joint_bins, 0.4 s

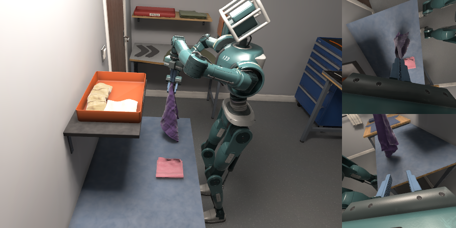R joints 60 76 -99 100 -20 42 -114, 382 -240 177, 16 87 -47, 98 -19 0, 40. L joints 113 24 -94 107 -73 91 144, 395 52 413, 8 4 -100, -88 47 -5, 2. Torso joints 491. Base. Camera 463 1308 1028, -5 -83 -56, -100 2 6

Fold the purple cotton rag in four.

93 134 139 177 160 56 98 94 128 128 128 128 128 128 128 0 128 128 128 128
